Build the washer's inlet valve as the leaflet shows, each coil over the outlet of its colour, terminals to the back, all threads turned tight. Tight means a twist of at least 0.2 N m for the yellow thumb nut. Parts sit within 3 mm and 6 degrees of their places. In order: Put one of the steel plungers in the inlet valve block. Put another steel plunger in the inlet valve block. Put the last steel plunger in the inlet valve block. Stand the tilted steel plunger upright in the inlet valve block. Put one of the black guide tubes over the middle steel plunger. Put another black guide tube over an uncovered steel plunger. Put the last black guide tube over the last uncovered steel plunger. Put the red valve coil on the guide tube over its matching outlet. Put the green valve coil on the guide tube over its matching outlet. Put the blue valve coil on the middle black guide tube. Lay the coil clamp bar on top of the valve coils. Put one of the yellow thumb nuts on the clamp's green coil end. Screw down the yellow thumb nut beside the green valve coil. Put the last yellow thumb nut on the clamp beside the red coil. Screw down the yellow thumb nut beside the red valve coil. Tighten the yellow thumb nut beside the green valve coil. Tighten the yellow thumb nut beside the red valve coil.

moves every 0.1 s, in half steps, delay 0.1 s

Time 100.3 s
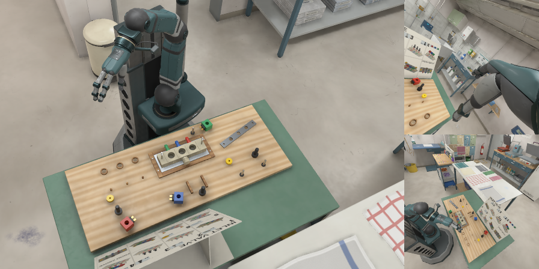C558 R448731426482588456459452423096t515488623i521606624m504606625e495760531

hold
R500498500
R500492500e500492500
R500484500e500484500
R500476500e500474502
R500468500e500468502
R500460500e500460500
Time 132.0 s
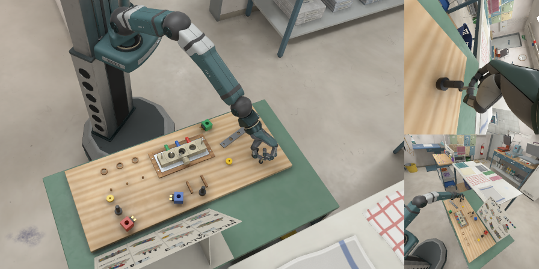C558 R579801410496583444599495485000t518535606i520553608m507544567e493716495

R397488504500510500500
R395488507500512500500
R395490509502512502500
R394490511502512502500
R395490515500512502500
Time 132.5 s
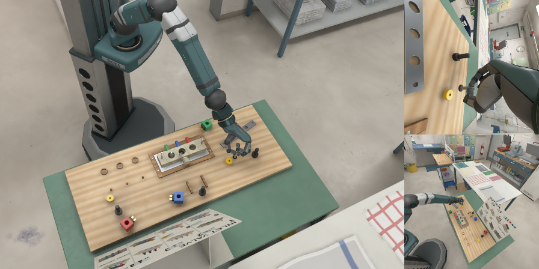C558 R552798412490583445597495476000t518535606i520553608m507544567e480702500

R398488519500512500500
R398488522500512500500
R399488526502512502500
R404492527502512502500
R425502521500510502500
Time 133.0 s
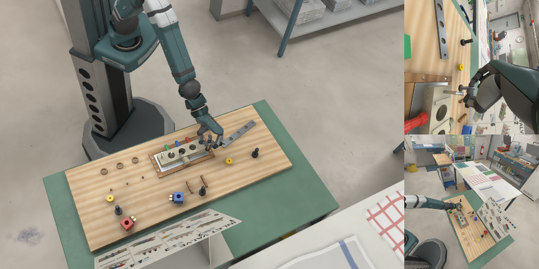C558 R526795419485583446594495466000t518535606i520553608m507544567e467691508

R448512514500506502500
R475510506
R490504500500502500500
hold
hold
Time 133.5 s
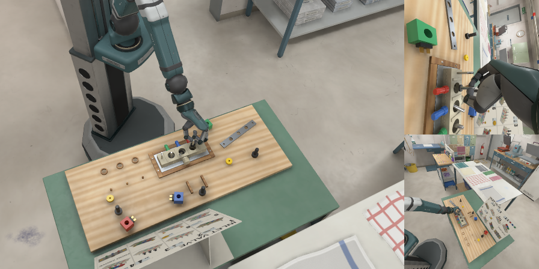C558 R517797421483583447592495462000t518535606i520553608m507544567e465689509

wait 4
R498500500
hold
hold
hold
R502508500495500497500
R502516500490500494500
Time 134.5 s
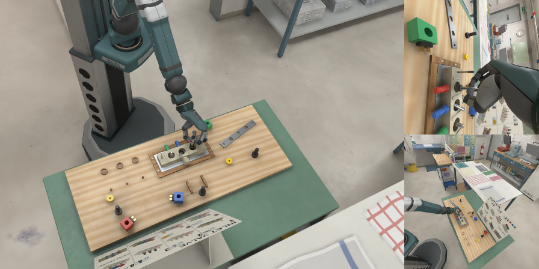C558 R516797421483583447592495462000t518535606i520553608m507544567e465690509

R502524502490500494500
R502526502493500495500
R500526500
R500522500
R500514500
